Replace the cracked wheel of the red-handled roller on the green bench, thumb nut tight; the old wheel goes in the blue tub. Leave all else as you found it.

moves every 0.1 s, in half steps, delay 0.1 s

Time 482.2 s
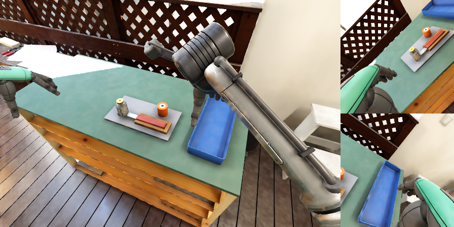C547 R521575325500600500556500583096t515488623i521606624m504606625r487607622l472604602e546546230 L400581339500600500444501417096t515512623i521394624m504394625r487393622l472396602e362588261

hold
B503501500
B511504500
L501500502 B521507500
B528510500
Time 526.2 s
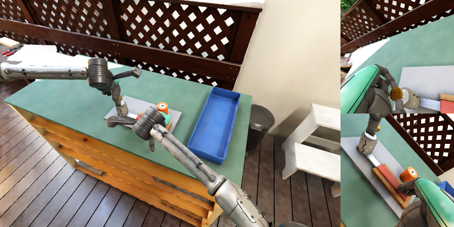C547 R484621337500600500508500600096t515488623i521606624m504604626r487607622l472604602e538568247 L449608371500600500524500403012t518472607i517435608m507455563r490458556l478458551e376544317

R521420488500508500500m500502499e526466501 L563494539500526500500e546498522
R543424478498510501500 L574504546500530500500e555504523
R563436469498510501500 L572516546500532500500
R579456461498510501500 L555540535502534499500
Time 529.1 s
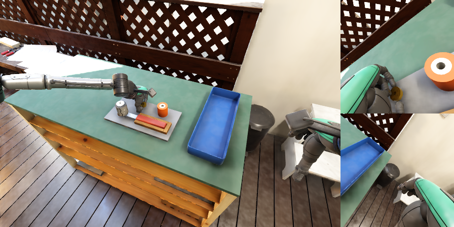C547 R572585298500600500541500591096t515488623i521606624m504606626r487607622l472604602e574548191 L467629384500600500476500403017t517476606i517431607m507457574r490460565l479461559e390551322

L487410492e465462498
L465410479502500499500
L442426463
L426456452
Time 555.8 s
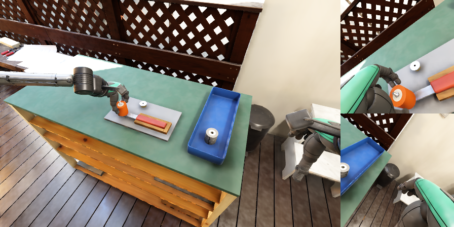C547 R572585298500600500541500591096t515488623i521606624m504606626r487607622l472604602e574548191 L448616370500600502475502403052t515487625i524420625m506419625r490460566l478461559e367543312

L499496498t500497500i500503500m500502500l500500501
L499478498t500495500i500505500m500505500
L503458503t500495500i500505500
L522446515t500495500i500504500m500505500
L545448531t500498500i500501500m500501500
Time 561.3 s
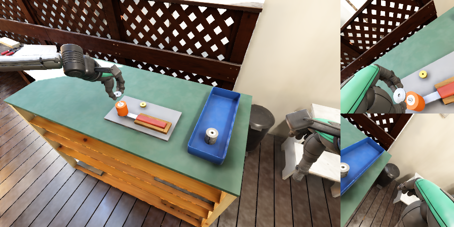C547 R572585298500600500541500591096t515488623i521606624m504606626r487607622l472604602e574548191 L448601370500600502475502403025t515474624i524434625m506433625r490458556l478458551e364539310

L502536499
L502532499
L500524500
L499518498
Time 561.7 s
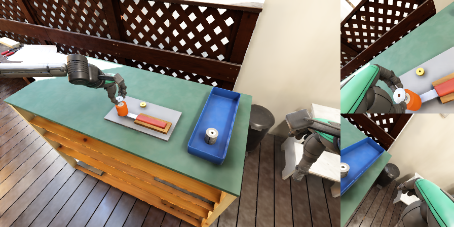C547 R572585298500600500541500591096t515488623i521606624m504606626r487607622l472604602e574548191 L448608370500600502475502403025t515474624i524434625m506433625r490458556l478458551e366541311

L499516498
L500514500t501493499i499504499m500503499
L500510500t500498500i500501500m500501500
Lt500501500i500499500m500499500
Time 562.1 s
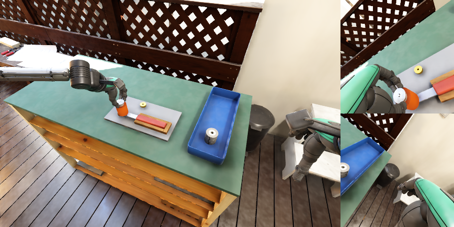C547 R572585298500600500541500591096t515488623i521606624m504606626r487607622l472604602e574548191 L448611370500600502475502403026t515474624i524434626m506433625r490458556l478458551e366542311

Lt500501500i500498500
Lt500501500i500498500m500498500
Lt500502500i500497500m500497500
Lt500504500i500494500m500495500r500501501l500501501
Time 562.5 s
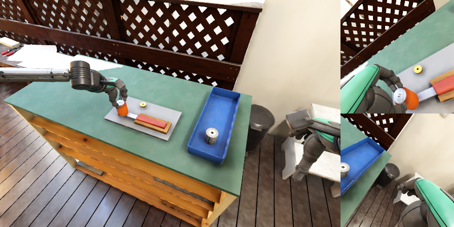C547 R572585298500600500541500591096t515488623i521606624m504606626r487607622l472604602e574548191 L448611370500600502475502403030t515476624i524431626m506431625r490458556l478458551e366542311

Li500495500r500503503
Lr500502506l501502505
Ll501501504
Li499500500
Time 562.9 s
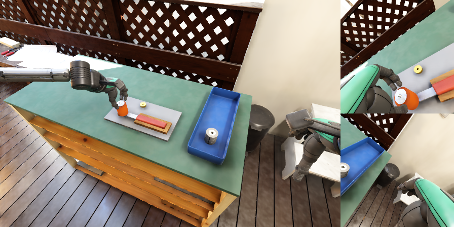C547 R572585298500600500541500591096t515488623i521606624m504606626r487607622l472604602e574548191 L448611370500600502475502403038t515479624i524426626m506427625r490460561l478460555e366542311

Lr500500502l501501503
Lr500500502
Lr500500502l500501503
Lr500500502l500500502
L500496500500498500500r500500502
L500478500500488500500
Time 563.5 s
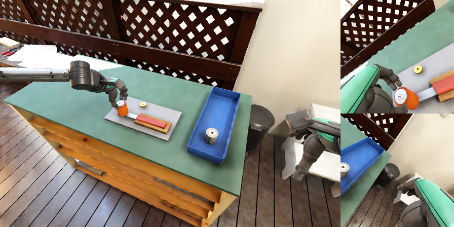C547 R572585298500600500541500591096t515488623i521606624m504606626r487607622l472604602e574548191 L448611370500600502475502403038t515479624i523426626m506427625r490460565l479461559e366542311

L503460501500478500500
L514458510500470500500
L528466520498466501500e548496532
L547480530498464501500
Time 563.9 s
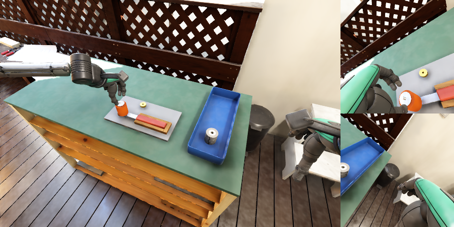C547 R572585298500600500541500591096t515488623i521606624m504606626r487607622l472604602e574548191 L449604371500600502492502400038t515479624i523426626m506427625r490460566l479461559e371541315

L558492537500462500500
L560502538500462500500
L558506537500462500500
L547516530500462500500
